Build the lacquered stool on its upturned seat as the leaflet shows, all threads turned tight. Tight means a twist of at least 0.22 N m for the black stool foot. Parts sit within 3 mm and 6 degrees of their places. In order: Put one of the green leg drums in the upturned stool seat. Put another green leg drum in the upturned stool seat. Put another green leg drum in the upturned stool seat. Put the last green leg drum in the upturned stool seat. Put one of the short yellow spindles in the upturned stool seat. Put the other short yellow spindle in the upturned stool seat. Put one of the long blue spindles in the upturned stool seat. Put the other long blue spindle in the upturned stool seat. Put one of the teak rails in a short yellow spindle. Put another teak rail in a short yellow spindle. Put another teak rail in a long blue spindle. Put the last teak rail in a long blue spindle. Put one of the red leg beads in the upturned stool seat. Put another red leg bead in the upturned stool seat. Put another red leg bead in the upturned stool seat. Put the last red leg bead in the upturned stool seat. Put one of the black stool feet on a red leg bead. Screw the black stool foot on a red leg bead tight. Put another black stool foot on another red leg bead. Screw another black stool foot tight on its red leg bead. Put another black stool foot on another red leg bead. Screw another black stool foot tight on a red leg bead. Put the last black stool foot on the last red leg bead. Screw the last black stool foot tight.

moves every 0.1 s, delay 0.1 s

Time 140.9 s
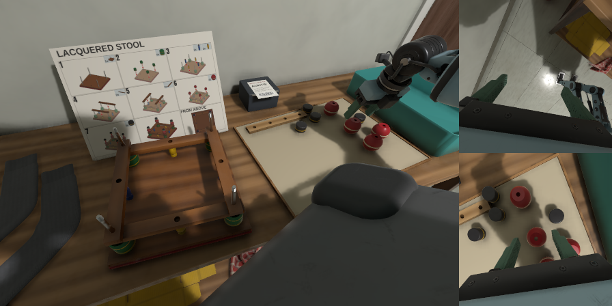C547 R602599382494595531598500519064e633545293 L365581179500600500579500562110e402557119 E461547

R500522500
R500525500
R499523500
R499519500
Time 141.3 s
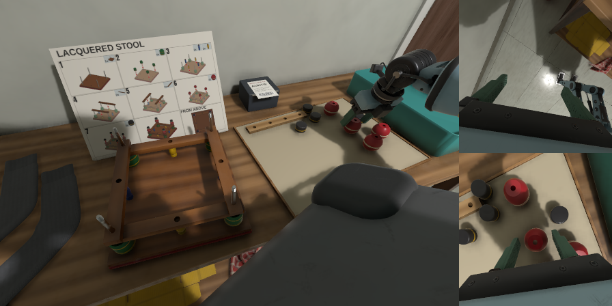C547 R602607382494595531598500519064e633545294 L365581179500600500579500562110e402557119 E461547

R500513500
R500507500e501503499
R500502500
hold
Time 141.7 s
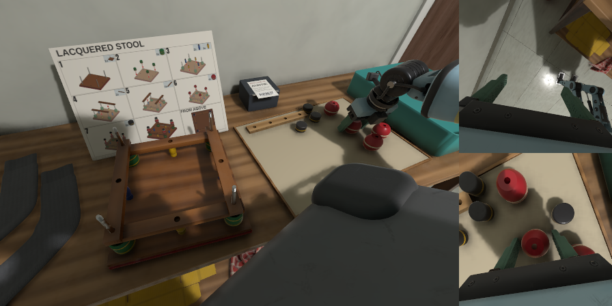C547 R602612382494595531598500519064e633545294 L366580179500600500579500562110e402557119 E461547

R500499500500500500460
R500500500500500500460
R500500500500500500460
R500500500500500500460
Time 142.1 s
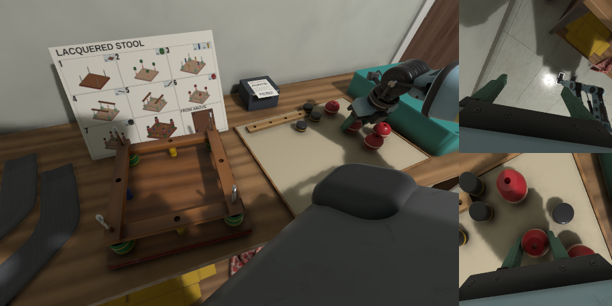C547 R602611382494595531598500519047e633545294 L365580179500600500579500562110e402557119 E461547

R500500500500500500490
R500500500500500500490
R500500500500500500490
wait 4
R499489500
R497476499
R486467496
